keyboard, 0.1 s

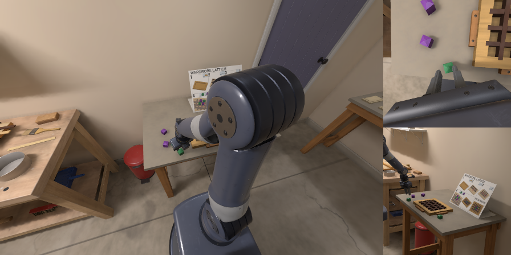R -61 580 393, -17 95 25, 82 0 58, 28. Base. Camera 653, 0 73 68, 100 0 0

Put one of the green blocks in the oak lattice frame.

> d1 f4 z15
